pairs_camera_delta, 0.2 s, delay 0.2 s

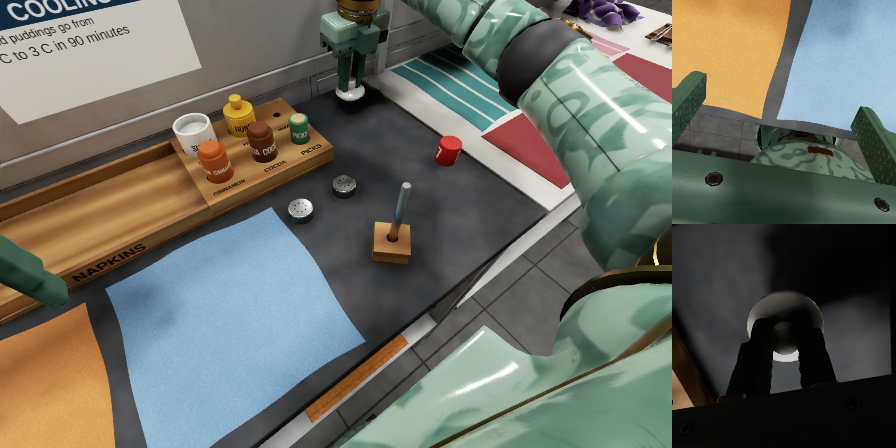R 26 -275 591, -6 52 85, 82 -46 34, 18. L -255 74 198, 0 58 81, 82 -46 33, 110. Base. Head -34 54. Camera 385, 0 -58 -81

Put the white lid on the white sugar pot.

R: position x=-53 y=-14 z=-63 rotation rx=-0.1 ry=+0.0 rz=+0.0 grip=-5 | L: position x=+0 y=+0 z=+0 | base forward=+0 left=+0 turn_left=+0.0
